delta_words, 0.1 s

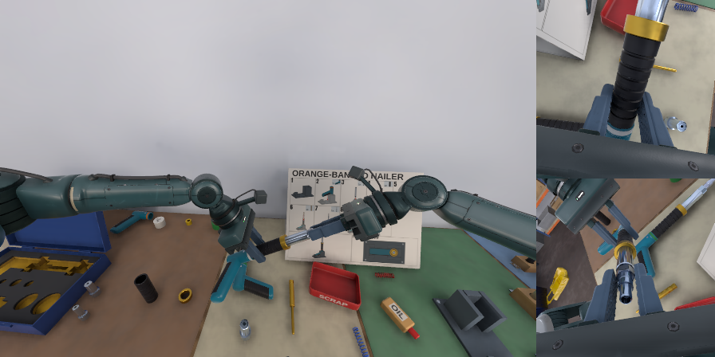R 107 305 286, -84 54 7, 34 42 84, 21. L -18 385 298, 52 85 -5, -9 0 -100, 29. Base. Camera 529, 0 50 87, 100 0 0

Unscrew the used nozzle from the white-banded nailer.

R near 1 tipaway 2 ccw 1 close 21 L up 2 tipaway 0 close 28
